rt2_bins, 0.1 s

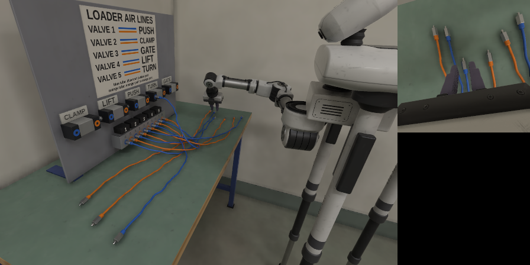R 705 -407 74, 2 -49 -87, -100 -4 1, 22. Base. Camera 304 758 503, 36 -82 -44, -91 -41 2

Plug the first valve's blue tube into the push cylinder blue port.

0 129 127 122 128 128 128 203 128 128 128
